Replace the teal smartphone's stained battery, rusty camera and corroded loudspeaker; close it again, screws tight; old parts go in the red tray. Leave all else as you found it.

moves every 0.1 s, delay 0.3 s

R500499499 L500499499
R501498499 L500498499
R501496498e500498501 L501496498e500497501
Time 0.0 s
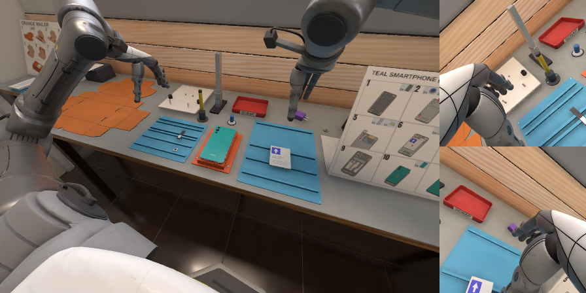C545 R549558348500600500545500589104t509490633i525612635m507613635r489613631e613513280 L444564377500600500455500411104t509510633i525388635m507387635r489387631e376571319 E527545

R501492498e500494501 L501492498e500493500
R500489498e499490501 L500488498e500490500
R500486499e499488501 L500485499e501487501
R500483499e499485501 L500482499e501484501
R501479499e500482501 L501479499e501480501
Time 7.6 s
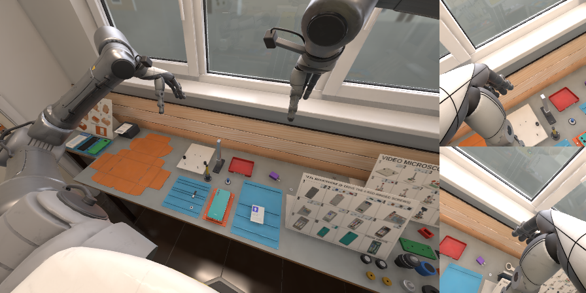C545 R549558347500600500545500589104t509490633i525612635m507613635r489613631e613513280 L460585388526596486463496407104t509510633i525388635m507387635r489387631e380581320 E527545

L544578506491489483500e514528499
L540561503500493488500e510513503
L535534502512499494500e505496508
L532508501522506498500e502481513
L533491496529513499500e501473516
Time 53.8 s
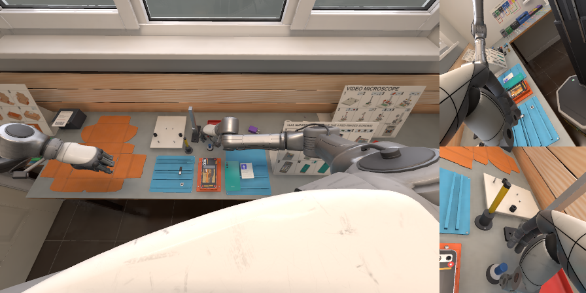C560 R484689365498600499417499556045t514520634i525582635m507582635r489543572e585615321 L399641303517598500402517500000t523452587i519448635m506453580r489456571e347554234 E482560

R470467495500500499500
R465476494500500499500e469495515
R462485495e465498512
R464497495
R469506495
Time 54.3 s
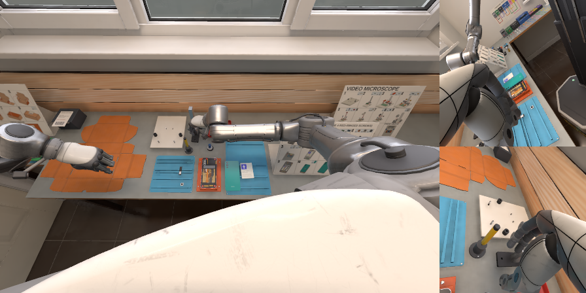C560 R472672364500600499417500556045t514520634i525582635m507582635r489543572e580612326 L399641303517598500402517500000t523452587i519448635m506453580r489456571e347554234 E482560

R479515496
R488521497
R496525498
R500525499
R502521499
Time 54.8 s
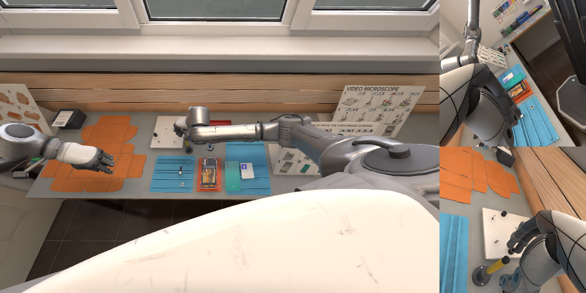C560 R456674362500600499417501556045t514520634i525582635m507582635r489543572e564613328 L399641303517598500402517500000t523452587i519448635m506453580r489456571e348554234 E482560

R502516499
R502511499
R501506499
hold
hold
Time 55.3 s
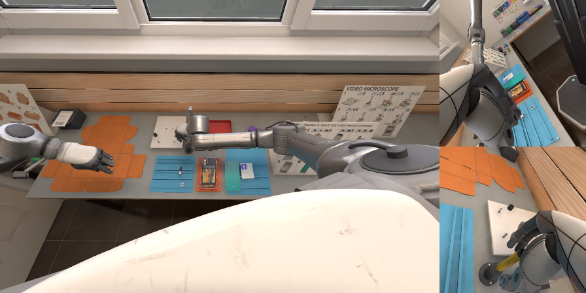C560 R455686361500600500417500556045t514520634i525582635m507582635r489543572e560619323 L399641303517598500402517500000t523452587i519448635m506453580r489456571e348554234 E482560

hold
hold
hold
R502499500
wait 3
R500499500t501504500i500497500m500497500
Rt501505500i500496500m500495500
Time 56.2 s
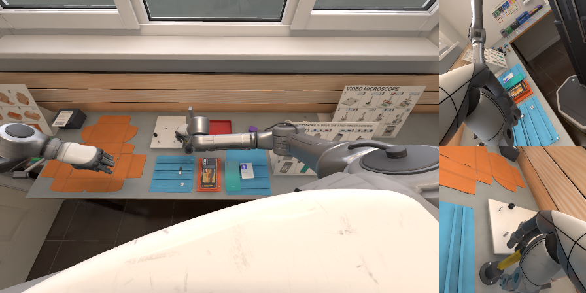C560 R455687362500600500417500556045t514520634i525582635m507582635r489543572e560619323 L399641303517598500402517500000t523452587i519448635m506453580r489456571e348554234 E482560

R500500500i500496500
Rt501504500i500496500m500495500
R501499499i500496500m500495500
Rt500503500i500496500m500495500
Rt500503500i500496500m500495500
Rt500503500i500496500m500495500
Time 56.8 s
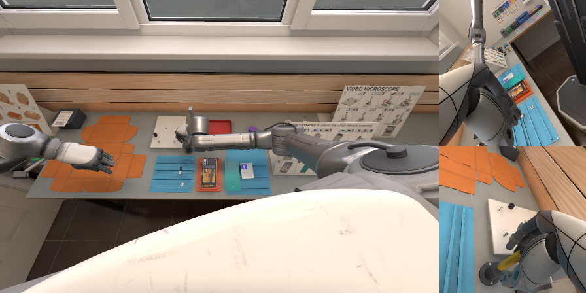C560 R455687362500600500417500556032t515527634i525575635m507574635r489543572e560619323 L399641303517598500402517500000t523452587i519448635m506453580r489456571e348554234 E482560

Rt500503500i500496500m500495500
Rt500503500i500496500m500495500
Rt501503500i500496500m500495500
Rt501503500i500495500m500495500
Rt501503500i500495500m500495500
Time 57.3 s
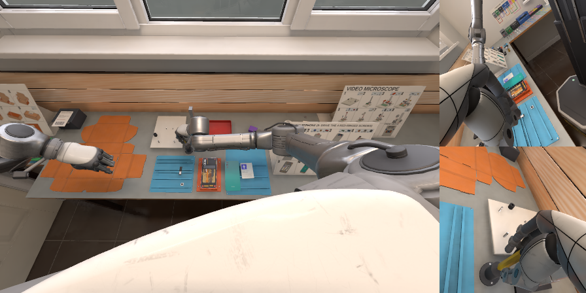C560 R455687362500600500417500556021t515531634i525569635m506567635r489543572e560619323 L399641303517598500402517500000t523452587i519448635m506453580r489456571e348554234 E482560

Rt501503500i500495500
Rt501504500i500495500
hold
Rt500499500i500499500
Rt500508498i499497499m500495498r500500498
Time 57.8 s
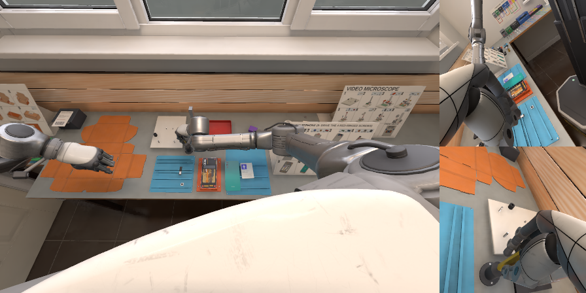C560 R455687362500600500417500556010t516535634i526562635m507561636r489543572e560619323 L399641303517598500402517500000t523452587i519448635m506453580r489456571e348554234 E482560

Rt501513496i499494498m500492497r500500497
Rt501513496m500493497r500500497
Rt501516495i499493497m499492496r500500497
Rt501518493i498492496m499490494r500500497
Rt501518494m499490495r500500497
